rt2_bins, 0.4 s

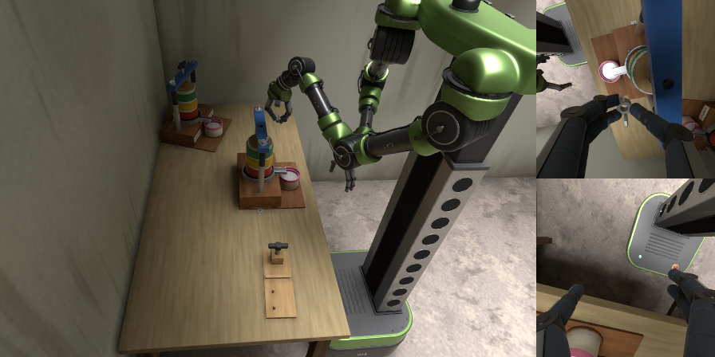R 121 -251 74, 0 0 -100, -38 93 0, 115, tips 0 -67 145, 12 65 147, -12 65 147. L 411 -312 353, -3 -5 -100, 95 -32 -1, 9, tips 0 14 145, 12 -13 146, -12 -12 147. Base. Camera 612 874 1135, -11 -73 -68, -99 10 6

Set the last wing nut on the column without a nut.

0 128 128 128 128 128 128 22 128 128 128 128 128 128 128 128 128 154 66 138 126 126 107 255 128 128 128 128 128 128 128 128 128 128 128 128
